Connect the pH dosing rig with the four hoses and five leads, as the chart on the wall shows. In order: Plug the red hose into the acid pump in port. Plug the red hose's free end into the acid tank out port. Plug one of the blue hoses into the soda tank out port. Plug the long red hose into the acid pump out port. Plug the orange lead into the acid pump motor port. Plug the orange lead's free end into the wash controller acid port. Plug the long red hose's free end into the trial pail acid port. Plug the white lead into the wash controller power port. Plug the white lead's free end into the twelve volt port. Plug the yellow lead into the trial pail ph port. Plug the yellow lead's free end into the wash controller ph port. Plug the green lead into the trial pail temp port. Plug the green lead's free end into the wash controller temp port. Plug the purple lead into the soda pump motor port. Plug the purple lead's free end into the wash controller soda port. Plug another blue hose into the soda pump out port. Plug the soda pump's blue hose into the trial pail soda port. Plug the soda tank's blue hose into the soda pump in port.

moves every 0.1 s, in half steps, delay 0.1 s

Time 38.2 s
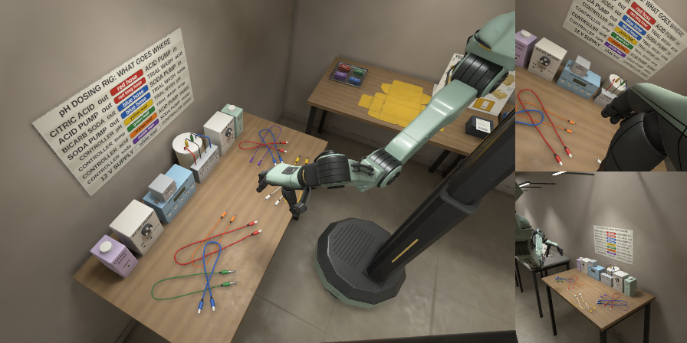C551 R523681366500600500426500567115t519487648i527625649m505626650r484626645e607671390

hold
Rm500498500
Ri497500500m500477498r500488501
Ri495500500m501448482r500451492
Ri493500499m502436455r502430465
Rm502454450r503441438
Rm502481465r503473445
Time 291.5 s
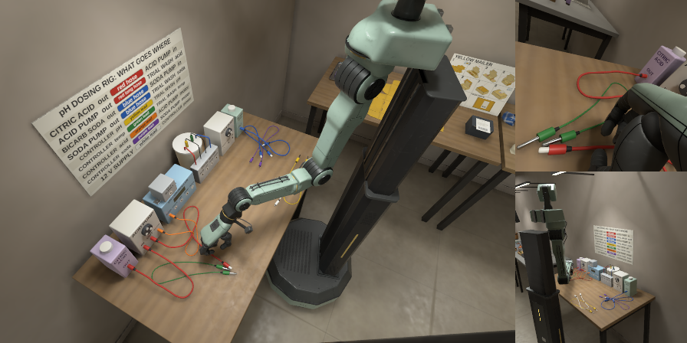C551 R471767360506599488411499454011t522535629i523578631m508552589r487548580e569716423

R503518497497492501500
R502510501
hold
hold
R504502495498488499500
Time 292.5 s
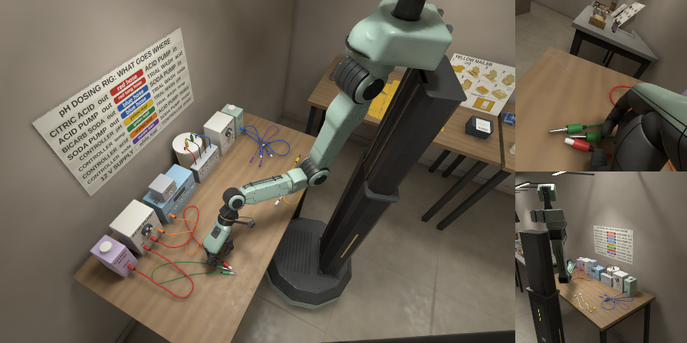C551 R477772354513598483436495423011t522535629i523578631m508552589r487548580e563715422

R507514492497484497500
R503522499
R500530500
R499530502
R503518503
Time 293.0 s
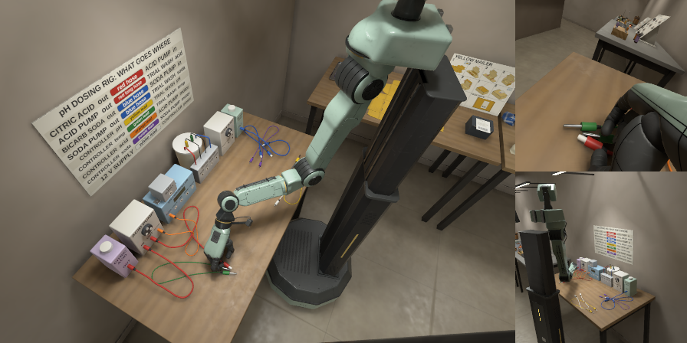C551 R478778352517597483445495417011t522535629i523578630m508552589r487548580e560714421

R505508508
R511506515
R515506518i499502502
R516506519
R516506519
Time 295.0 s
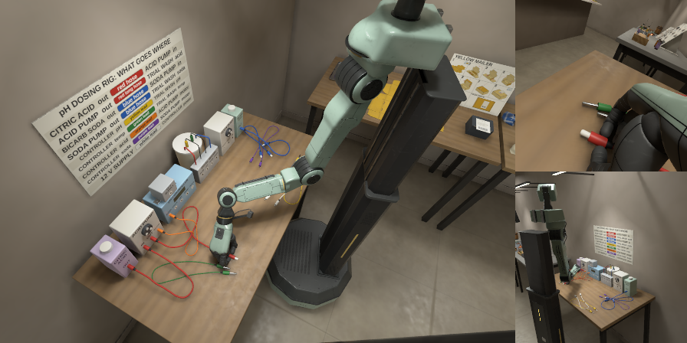C551 R483781360520597485460495409005t523538628i524574631m508552589r487548580e560714423

Rt499502500i501495500
Rt499499500i500498499
Rt500504498i501494496m500500498r500500497
Rt501509496i502490494m500500496r500500496
Rt501511495i502489494
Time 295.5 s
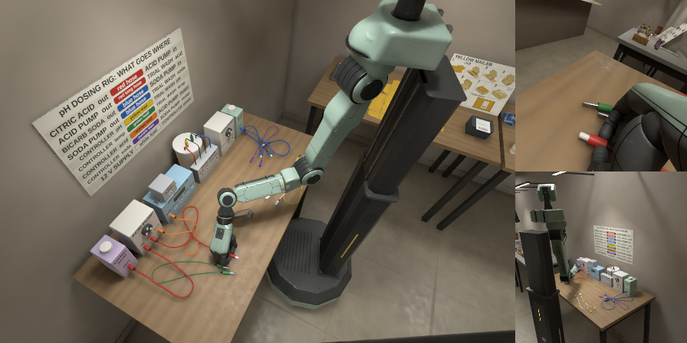C551 R483781359520597485460495409002t523539628i524569630m508552589r487548579e560714423

Rt501513495i502489495m500500496r500500496
R500502500m500500496
Ri502489495m500500496r500500497
Rm500500496r500501497
hold
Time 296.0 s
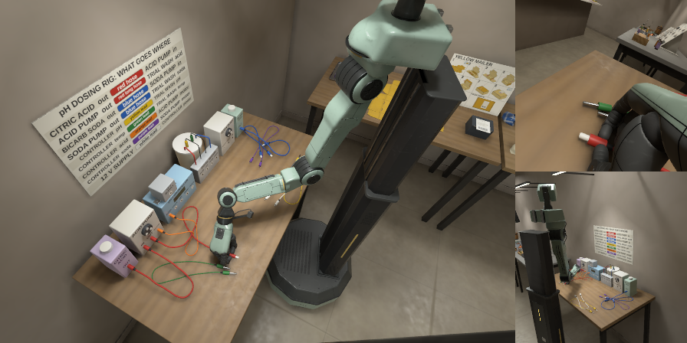C551 R483781360520597485460495409000t523540627i525568630m508553582r487549574e560714423

Rm500500496r500501497
R500500500
R500484500t501510496i502490495m500501497r500501497
R499468502502502501500t501508497i501492496
R497464509503510499500t501504499i501496498m500501498r500501498
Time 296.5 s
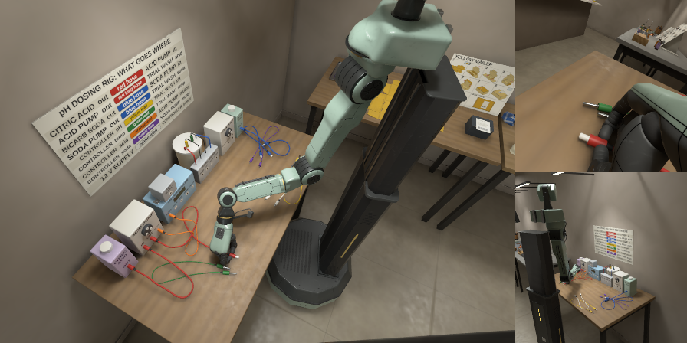C551 R483779360520597485459495409001t522540628i525568630m508553576r487550569e561715423

R494468521503520497500t501503499i501497499m500501499r500501499
R486468542506536496500t501504498i501496498
R482466559509552493500
R479464573511566489500t501505498
R476464581509574486500t501507498i501494497
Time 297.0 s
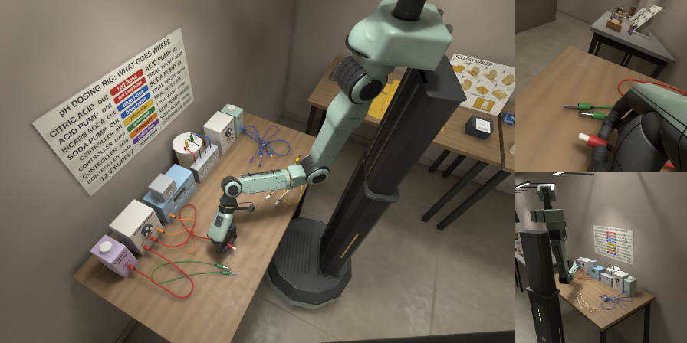C551 R480769370520597484431502427002t523540628i525568631m508554575r487551567e570716427

R477468583507578488500t501507497i501493496
R480472582506578489500t501509497i501492496
R483476581503578491500
R483480581501580492500t502509496i502491496
R485482580500580496500
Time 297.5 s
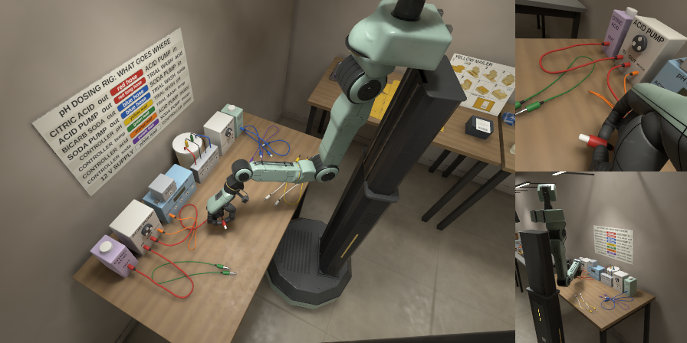C551 R474761393515595474401514494001t522541628i524568631m508554575r487551567e579717429

R488486577500580496500
R489490575500580496500
R490494573500580496500
R492498572498582495500
R493500570496582494500
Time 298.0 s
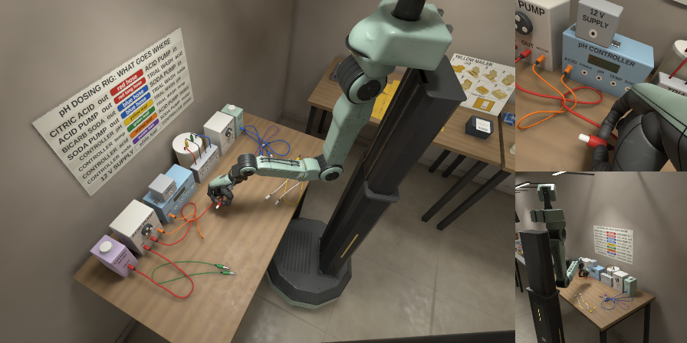C551 R470758411497594467420518557001t522540628i525568631m508554575r487551567e581717430

R494506566495584492500
R498510563491584490500
R500514562488584491500
R501520560485582494500
R501522556484580496500
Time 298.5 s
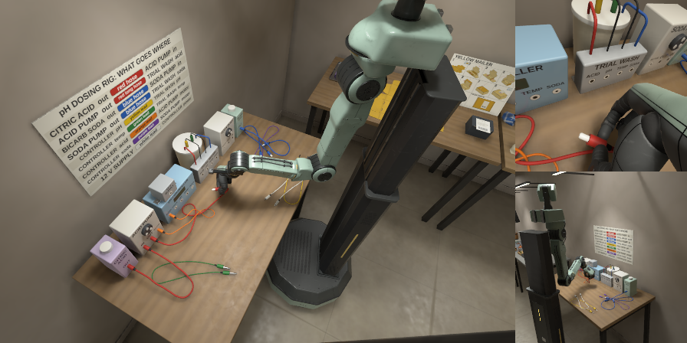C551 R468759430477592469486529595001t523541628i525568631m508554575r487551567e573717429

R502522552484576498500
R500520545487562500500
R498520533491546501500
R493520523496528500500
R488526515498512499500
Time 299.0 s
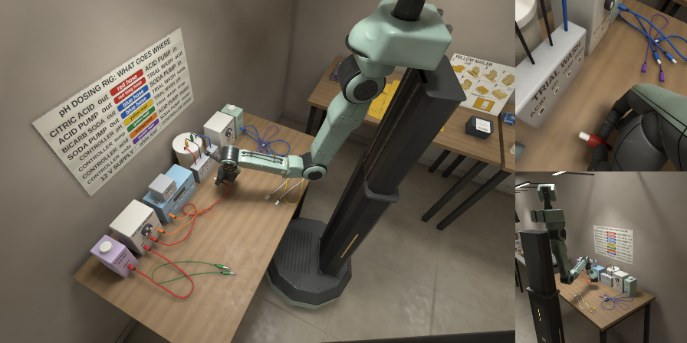C551 R467765443459588476544542579001t523541628i525568631m508554575r487551567e565716430

R486524508500502500500t502508497i501492495
Rt502507498i500493496
Rt502506498i500494496
Rt501504499i501496498
Rm500500501
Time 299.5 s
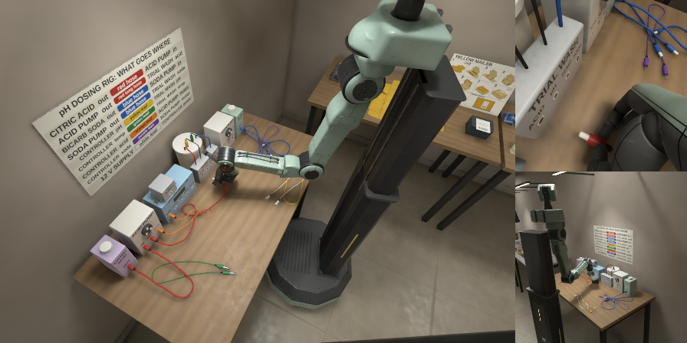C551 R465769445458588478548543577001t524541628i524568631m508554575r487551567e563715430

Rr500500501
R497500501i500495497
R484502509501496498500
R468502518499490497500
R460502521497488497500
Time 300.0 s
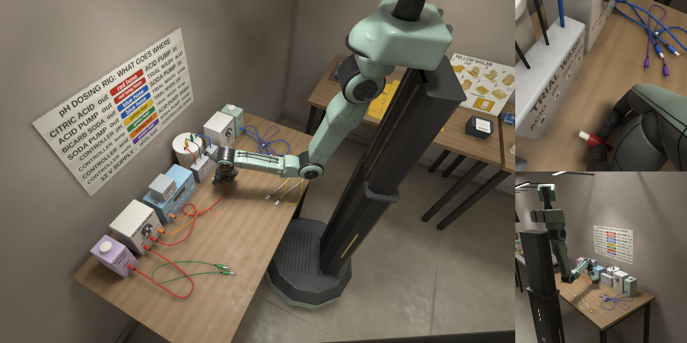C551 R463770446459588477546542578002t524540628i524569632m508554576r487551568e559715431

R457500523499490497500
R465500519501494498500
R476500512
R487498506
R497498503
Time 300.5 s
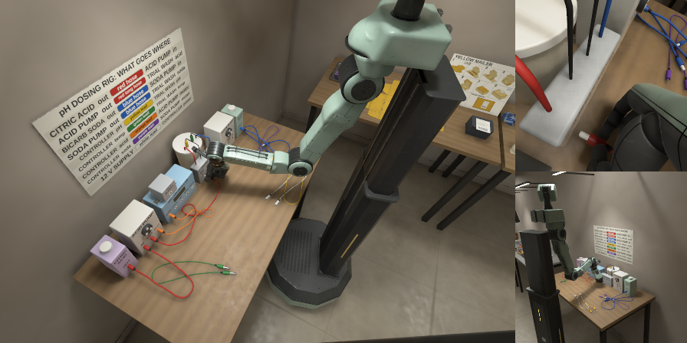C551 R454770451462589473542542580002t524540628i524569632m508554576r487551568e551712432

hold
hold
R496500500
R492500504
R487500506
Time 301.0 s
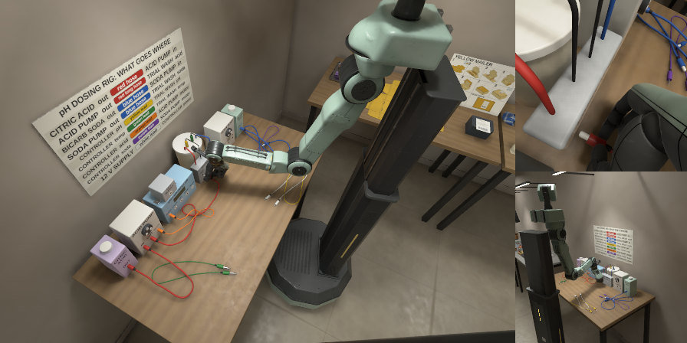C551 R453770451462589473542542580002t524540628i524569632m508554576r487551568e551712432

R486500508
R490500505
hold
R497498501i501494496
Rt500505498i501493496
